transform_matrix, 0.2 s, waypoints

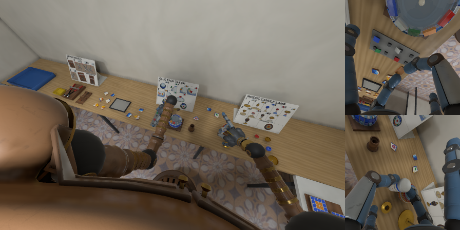R 569 -229 255, 65 37 -67, 50 -87 0, 26, tips 0 -22 178, 127 0 173, 0 23 179, -116 0 177. L 608 287 135, 2 34 -94, -30 -90 -33, 15, tips 0 17 163, 123 0 173, 0 -18 162, -125 0 173. Base. Head 18 57. Camera 101 19 1040, 51 17 -84, 31 -95 0
right matrix: 0.579 0.497 0.646 0.569 0.333 -0.868 0.368 -0.229 0.744 0.002 -0.668 0.255; gripper: 0.026; thumb: 0.000 -0.022 0.178; index: 0.127 0.000 0.173; middle: 0.000 0.023 0.179; ring: -0.116 0.000 0.177
left matrix: 0.955 -0.296 0.018 0.608 -0.284 -0.896 0.342 0.287 -0.085 -0.331 -0.940 0.135; gripper: 0.015; thumb: 0.000 0.017 0.163; index: 0.123 0.000 0.173; middle: 0.000 -0.018 0.162; ring: -0.125 0.000 0.173
base: 0.000 0.000 0.000
head: 0.313 0.999

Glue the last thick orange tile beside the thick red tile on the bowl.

right matrix: 0.584 0.490 0.647 0.569 0.332 -0.871 0.361 -0.228 0.741 0.004 -0.672 0.255; gripper: 0.011; thumb: 0.000 -0.013 0.173; index: 0.130 0.000 0.170; middle: 0.000 0.009 0.172; ring: -0.115 0.000 0.177
left matrix: 0.885 -0.461 0.066 0.576 -0.417 -0.722 0.552 0.200 -0.207 -0.516 -0.831 0.156; gripper: 0.001; thumb: 0.000 0.014 0.161; index: 0.121 0.000 0.174; middle: 0.000 -0.013 0.159; ring: -0.121 0.000 0.175
base: 0.000 0.000 -0.001
head: 0.295 1.002
